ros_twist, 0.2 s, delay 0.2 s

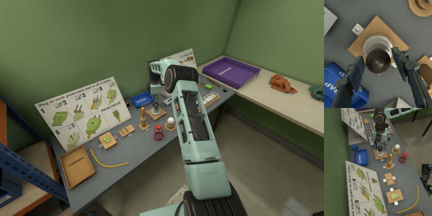R 700 0 888, 0 0 -100, -100 9 0, 57. Camera 0 117 1519, 71 -16 -68, -22 -97 0

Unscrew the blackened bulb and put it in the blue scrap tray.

twist: {linear: {x: 0.000, y: -0.001, z: 0.001}, angular: {x: 0.01, y: -0.01, z: -2.00}}
gripper: {position: 0.057}
